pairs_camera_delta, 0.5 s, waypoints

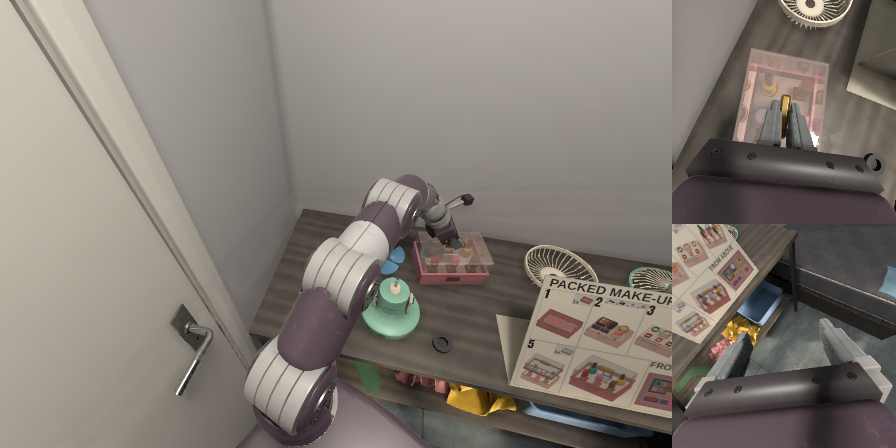R 497 495 281, 68 19 71, 47 63 -62, 94. L 360 54 887, 62 54 57, 0 73 -68, 13. Base. Head 42 46. Camera 808, 0 -69 -72

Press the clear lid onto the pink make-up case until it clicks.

R: position x=+0 y=+1 z=+0 | L: position x=+0 y=-4 z=-5 rotation rx=+0.1 ry=-0.3 rz=+0.2 grip=+47 | base forward=+0 left=+0 turn_left=+0.0
